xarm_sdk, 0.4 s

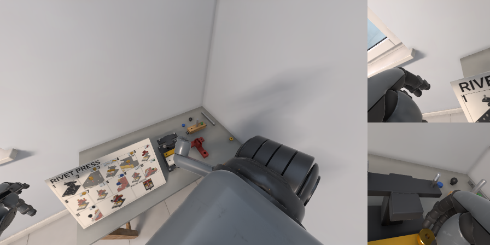R 446 -335 844, 15 10 -98, 59 -81 1, 24, tips 16 27 123, 26 69 125, 6 67 123, -13 40 62. L 556 267 1057, 1 -2 -100, -98 -18 0, 96, tips 17 13 122, 29 -106 123, 6 -107 125, -18 -107 121. Base. Head -44 47. Camera 106 -55 1547, 49 -48 -73, -70 -71 0
right.set_servo_cartesian([445.8, -334.8, 844.1, 179.6, -10.6, 36.1])
right.set_gripper_position(215)
right.move_thumb(16.1, 27.0, 123.4)
right.move_index(25.5, 68.9, 124.5)
right.move_middle(5.6, 66.8, 123.3)
right.move_ring(-13.2, 40.3, 61.8)
left.set_servo_cartesian([555.7, 267.2, 1057.0, -179.9, -1.0, -79.5])
left.set_gripper_position(850)
left.move_thumb(16.9, 12.7, 121.9)
left.move_index(29.1, -106.0, 123.5)
left.move_middle(5.6, -107.0, 124.6)
left.move_ring(-18.0, -107.0, 121.0)
base.move(0.0, 0.0, 0.0)
head.move(-44.4, 46.6)

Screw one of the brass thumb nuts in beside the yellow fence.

right.set_servo_cartesian([445.6, -335.3, 844.1, 179.5, -11.0, 51.9])
right.set_gripper_position(39)
right.move_thumb(20.5, 59.8, 110.5)
right.move_index(24.3, 52.1, 119.8)
right.move_middle(5.6, 53.2, 118.0)
right.move_ring(-13.1, 40.1, 62.2)
left.set_servo_cartesian([556.7, 266.9, 1056.9, -179.9, -0.9, -79.5])
left.move_thumb(16.9, 12.6, 122.0)
left.move_middle(5.6, -106.9, 124.6)
